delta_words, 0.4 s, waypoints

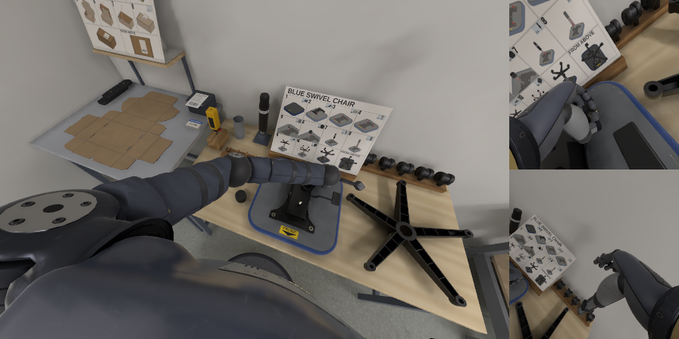R 525 194 222, 1 94 35, 2 -35 94, 94, tips 15 -8 124, 21 101 125, 4 101 125, -13 102 122, -27 99 105. L 315 669 368, 7 100 -4, -45 0 -90, 0, tips 17 -35 107, 19 -55 108, 7 -44 69, -10 -41 61, -21 -40 55. Base. Head 21 57. Camera 728, 0 84 55, 100 0 0

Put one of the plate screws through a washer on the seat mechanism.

R open 1t500500500i500500500m500500500l500502499 L left 2 away 1 tipnear 4 tipright 7t500497499i501503499m500500500r500500500l500500500 B500500500 E499500
